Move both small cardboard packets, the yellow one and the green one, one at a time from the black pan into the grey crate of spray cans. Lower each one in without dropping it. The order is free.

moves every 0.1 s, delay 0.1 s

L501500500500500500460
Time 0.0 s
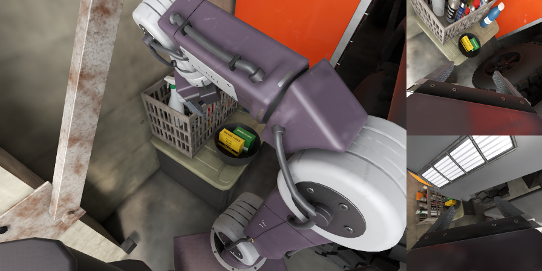C549 R590583259517572567568540439110e521540186 L508581346534585540593463500110e527541274

L501502501501504503460
R501500499 L501505503502511507460
L502509506503521511480
L502513509504529515500
L503517511505536518500
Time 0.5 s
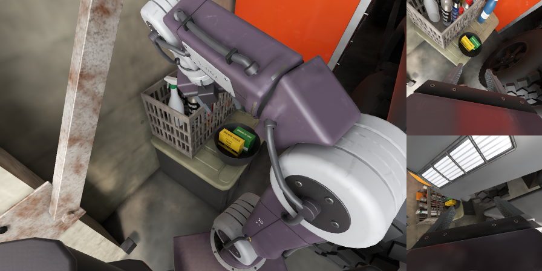C549 R590583258517572567568540439110e521540187 L508584348532588536594475479063e525540275

L503520512506542519500
L504522513506545519500
L504522514506546519500
L505522515505546518500
L505522515504546517500
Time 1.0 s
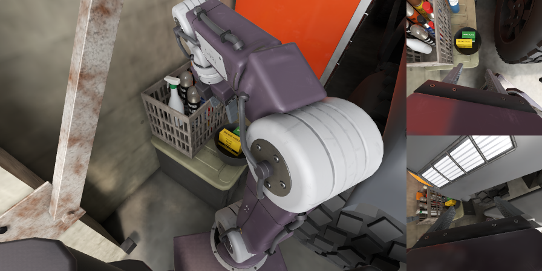C549 R590583258517572567568540439110e521540186 L510596355523595523553508415063e519539280

L506522515504547516500
L506522515504548515500
L506522516503548515500
L506522516502548514500
L507522517501548513500
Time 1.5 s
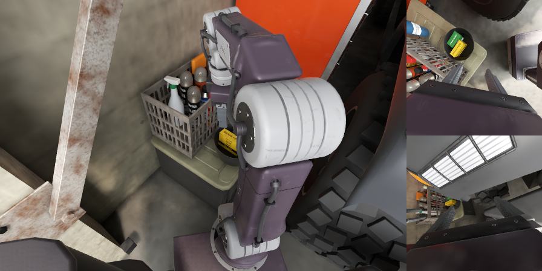C549 R590583258517572567568540439110e521540186 L513608363510599513466516407063e516540290

L507522517500548513500
L508523517500548512500
L508523517499549512500
L508522517499549511500
L508522518498548511500
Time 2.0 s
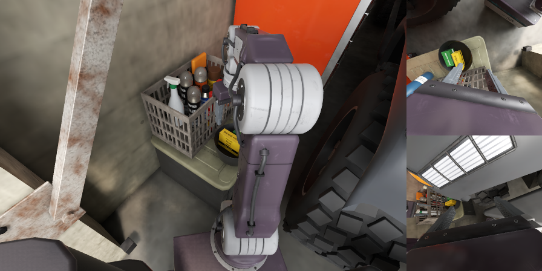C549 R590583258517572567568540439110e521540186 L516621372497600508405499470063e518542303

L509523518497548511500
L510523518497549511500
L510523518497549510500
L510522518496549510500
L510522518495549511500
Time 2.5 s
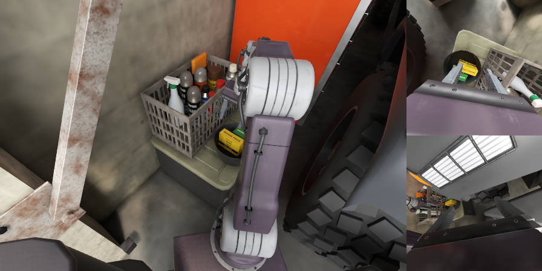C549 R590583258517572567568540439110e521540186 L521633382486598510419482555063e522546314

L511522518495548511500
L512523518494548511500
L512523518494549511500
L512523518494549511500
L513522518494548511500
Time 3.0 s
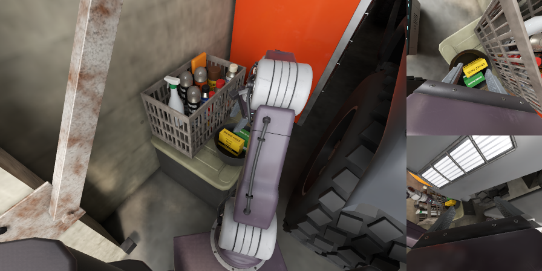C549 R590583258517572567568540439110e521540186 L527646392477596516497483598063e528553324

L513520516494544510500
L511518514494539509500
L508514510496531508500
L506509507497522506500
L504505504498513503500
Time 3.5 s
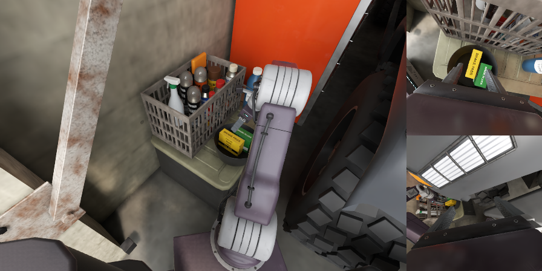C549 R590583258517572567568540439110e521540186 L533656399474594523563498578063e533560331

hold
hold
hold
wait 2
L500498499
hold
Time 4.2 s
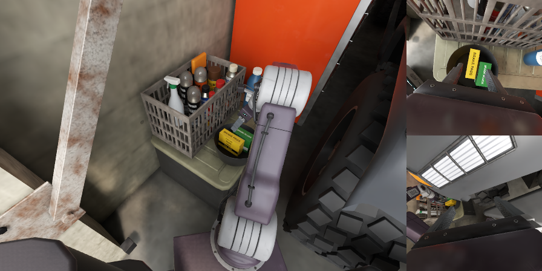C549 R590583258517572567568540439110e521540186 L533657400474594524569500573063e534561332

hold
L499500500500500500495
L495505503500500499500
L490512507499499498500
L483520513498499498500
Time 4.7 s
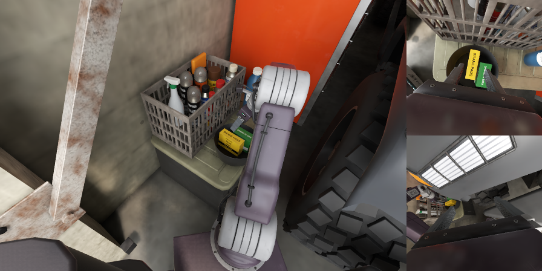C549 R590583258517572567568540439110e521540186 L532658401475594523569500573058e533561332

L479527517497498497500
L477532517497498496500
L479535515498498497500
L486534510499499498500
L493533505
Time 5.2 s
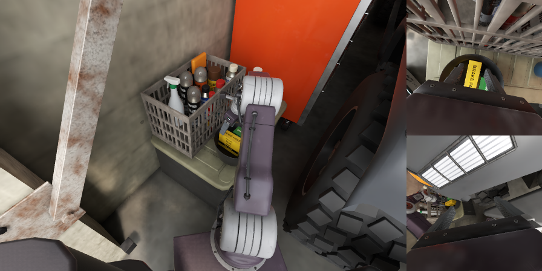C549 R590583258517572567568540439110e521540186 L521675409479596517566501575058e528573343

L498528502
L500523500
L500516500
L500511500
L500505500
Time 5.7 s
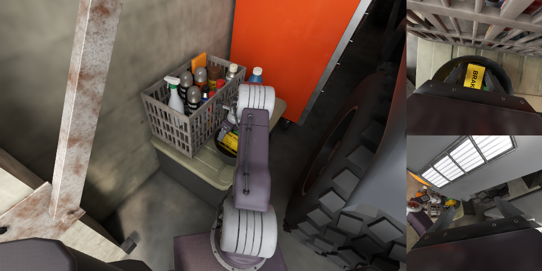C549 R590583258517572567568540439110e521540186 L520687410480597517566500575058e527582348

hold
hold
L500499499500500500478
hold
hold
hold
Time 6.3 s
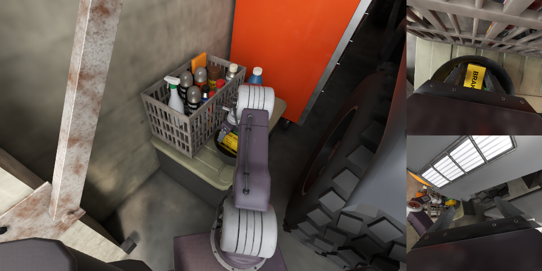C549 R590583258517572567568540439110e521540186 L520688410480596517566500575044e527583349

hold
hold
R500497500 L500496500500500500495
R500491500e500491500 L500490500e500491500
R500483499e500482500 L501481500e500482500
R500477498e500477500 L501475499e500477500
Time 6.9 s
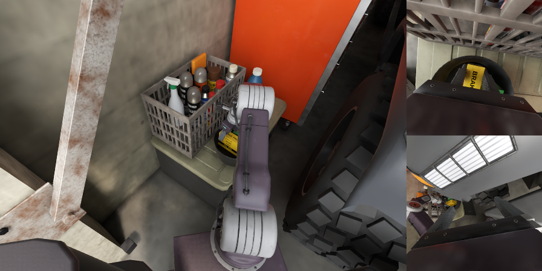C549 R590583258517572567568540439110e521541186 L520688410480596517566500575039e527584348

R500476498e500478500 L500474499e500477499
R501479499e500479500 L500477499e500479500
R501486499e500483500 L500485500e500485501
hold
L500498499
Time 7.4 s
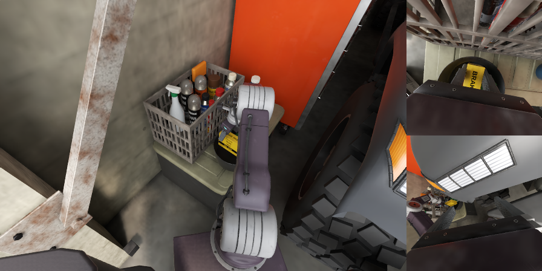C549 R590583258517572567568540439110e521541186 L520689410480596517566500575039e527583349

hold
R500499499
hold
L500495500
L500486500
L500475499
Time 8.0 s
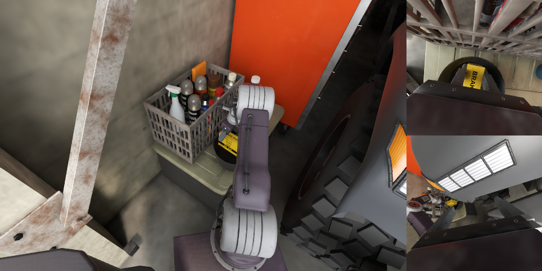C549 R590583258517572567568540439110e521540186 L520688410480596517566500575039e527583348

L500463499
L499454499
L498447500501499501500
L496445501502498501500
L495444502502499502500
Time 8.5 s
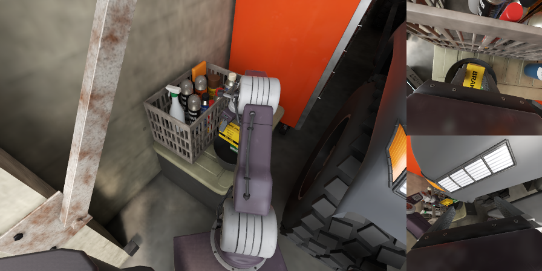C549 R590583258517572567568540439110e521540186 L520669410480596518566500575039e526572343

L494444502502499502500
L494444501503498502500
L492445501503498502500
L487446504503498502500
L478451506503498502500
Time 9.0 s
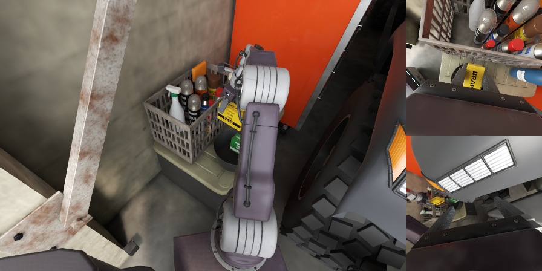C549 R590583258517572567568540439110e521540186 L517640411476595522564498577039e525561334

L466461509503498503500
L456472511503498503500
L450485512503498502500
L447494513504498502500
L447499513504499503500
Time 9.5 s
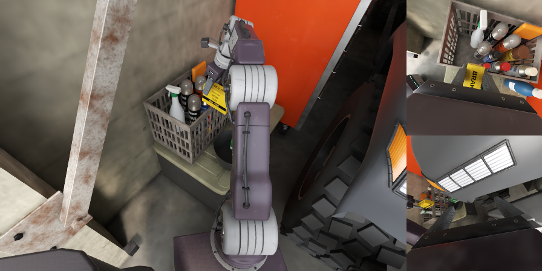C549 R590583258517572567568540439110e521540186 L498622416472592526561497579039e517561335

L450500512503499503500
L456500511502499502500
L465500509502499502500
L475500507
L485499504502499501500
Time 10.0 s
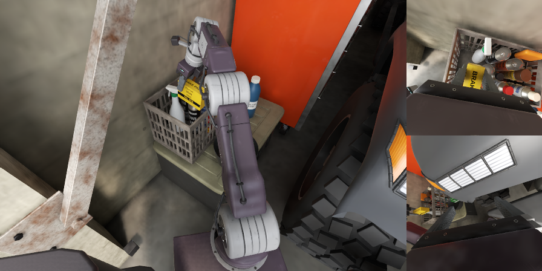C549 R590583258517572567568540439110e522540186 L472622423468590529560495580039e506571341

L493499501
hold
hold
hold
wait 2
L502498499
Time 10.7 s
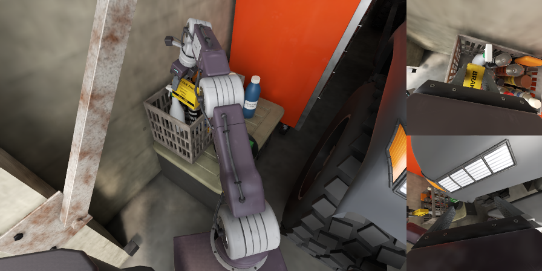C549 R590583258517572567568540439110e521540186 L469623424467590530559494580039e505571342

L503498499
hold
hold
hold
L501505498
L501512498
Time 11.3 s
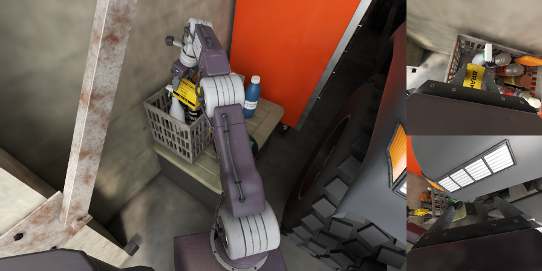C549 R590583258517572567568540439110e521540186 L470623424467590530559494580039e505571342

L501521498
L501528498
L501538498499500498500
L501545498497500497500
L501550498497501496500
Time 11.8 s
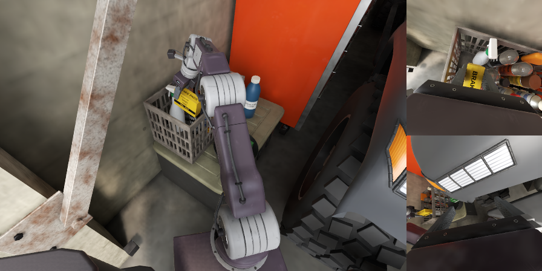C549 R590583258517572567568540439110e521540186 L470636424468590530559494581039e505570341

L502551498497501496500
L502550498497500496500
L502550498497500496500
L501551499498501496500
L501550499498501496500
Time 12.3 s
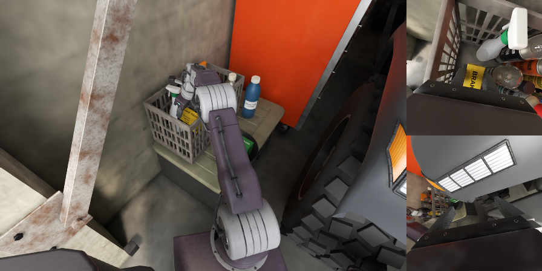C549 R590583258517572567568540439110e521540186 L470664423475594524559495581039e502582347

L502548498498500496500
L502544498498500497500
L501539499498500498500
L501533499499500498500
L501526499499500498500
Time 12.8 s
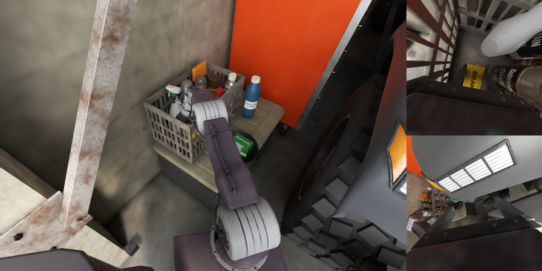C549 R590583258517572567568540439110e521540186 L471689423480596520559495580039e500599352

L501520499
L501514499
L500509499500500500520
hold
hold
